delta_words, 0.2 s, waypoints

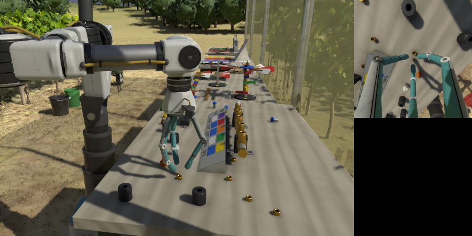R 4 350 667, 0 100 1, -97 0 23, 29, tips 0 -21 199, 18 10 199, -18 11 200. Base. Camera 387, 0 31 95, 100 0 0

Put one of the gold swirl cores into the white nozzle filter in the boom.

R left 6 down 6 near 11 ccw 2 close 1t500500500i500500500m499500500 B500500500
